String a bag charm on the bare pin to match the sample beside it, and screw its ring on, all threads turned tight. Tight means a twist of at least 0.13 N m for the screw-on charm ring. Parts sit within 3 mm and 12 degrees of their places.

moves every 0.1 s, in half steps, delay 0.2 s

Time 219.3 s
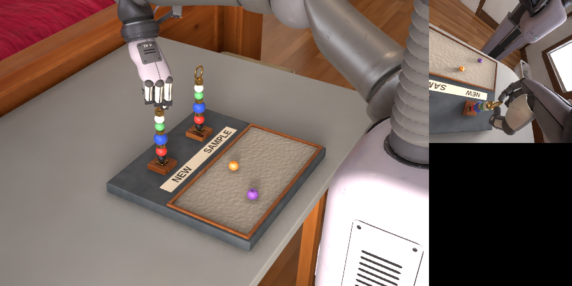C535 R476639483496599513530514406006t513526591i515552592m506536562r492534555e535584469

R500498500500556500500t506502500e542506523
R500498500500546500500t507503500
R500498498500536500500
R500498498500522500500
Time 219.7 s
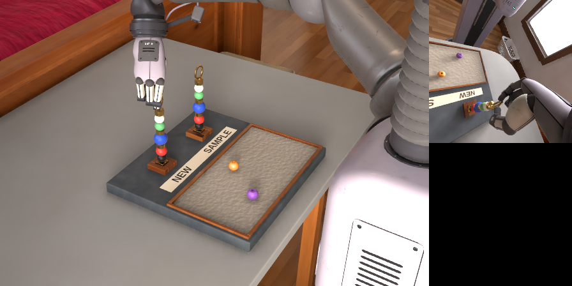C535 R476639483501599514492514401006t512526591i515552592m506536562r492534555e542584472

Rt508503499
hold
Rt509504499
hold
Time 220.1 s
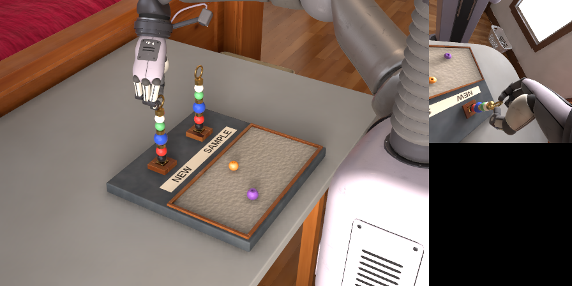C535 R476639483503599514480514403005t512526591i515552592m506536562r492534555e544584473

Rt510499499i499504499
R498498498500492502500t510490500i498514499
R498498498500482502500t510481501i496523499
R500494496500464502500t509480502i495525500
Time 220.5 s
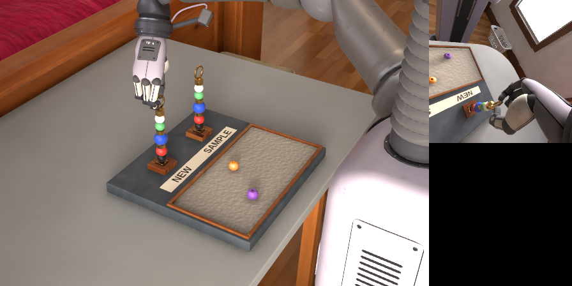C535 R476640483503599514481514403006t513526590i515553591m506536562r492534555e544584473

R502496496500450500500t497488500i498510500
R502488496500436500500t492497500i500499501
R502478496500426500500i501495501
R504462494502418500500t496501500
